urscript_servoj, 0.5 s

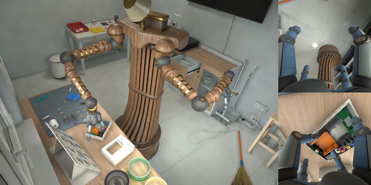R joints 21 90 -117 100 85 -63 -33, 620 -12 51, 0 0 -100, -38 92 0, 71, tips 0 -45 179, 116 0 177, 0 46 179, -115 0 177. L joints 62 76 87 115 -79 -99 53, -152 714 211, 0 -1 -100, 66 75 0, 195, tips 0 110 179, 110 0 179, 0 -110 179, -110 0 179. Torso joints 345. Base. Camera 1322 837 1279, -66 -42 -62, -58 82 6
servoj([0.3685, 1.5741, -2.0463, 1.7368, 1.4916, -1.0977, -0.5773]) # right
rq_move(163) # right
set_thumb([0.000, -0.045, 0.179]) # right
set_index([0.116, 0.000, 0.177]) # right
set_middle([0.000, 0.046, 0.179]) # right
set_ring([-0.115, 0.000, 0.177]) # right
servoj([1.0796, 1.3284, 1.5107, 2.0152, -1.3780, -1.7311, 0.9189]) # left
rq_move(0) # left
set_thumb([0.000, 0.110, 0.179]) # left
set_index([0.110, 0.000, 0.179]) # left
set_middle([0.000, -0.110, 0.179]) # left
set_ring([-0.110, 0.000, 0.179]) # left
set_torso([0.345])
set_base([0.000, 0.000, 0.0000])

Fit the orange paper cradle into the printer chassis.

servoj([0.3685, 1.5748, -2.0462, 1.7380, 1.4913, -1.0977, -0.5760]) # right
rq_move(154) # right
set_thumb([0.000, -0.048, 0.179]) # right
set_index([0.128, 0.000, 0.171]) # right
set_middle([0.000, 0.048, 0.179]) # right
set_ring([-0.127, 0.000, 0.171]) # right
set_base([0.000, 0.000, 0.0002])
